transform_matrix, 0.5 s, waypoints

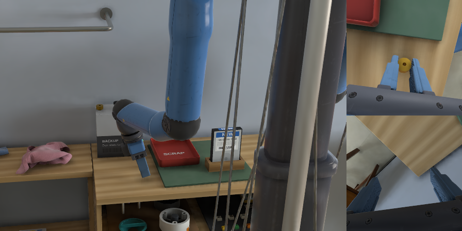R 568 -277 205, 10 -1 -99, 50 87 4, 94. L 384 291 33, 2 -29 -96, -100 -3 -1, 24. Base. Camera -1076 430 813, 92 -14 -37, -14 -99 3
right matrix: -0.862 0.497 0.105 0.568 0.498 0.867 -0.010 -0.277 -0.096 0.044 -0.994 0.205; gripper: 0.094
left matrix: 0.026 -1.000 0.015 0.384 -0.958 -0.029 -0.286 0.291 0.286 -0.007 -0.958 0.033; gripper: 0.024
base: 0.000 0.000 0.000

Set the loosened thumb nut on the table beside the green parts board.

right matrix: -0.862 0.497 0.104 0.568 0.498 0.867 -0.010 -0.277 -0.096 0.043 -0.994 0.205
left matrix: 0.022 -1.000 0.021 0.383 -0.746 -0.030 -0.666 0.296 0.666 -0.001 -0.746 0.028; gripper: 0.012
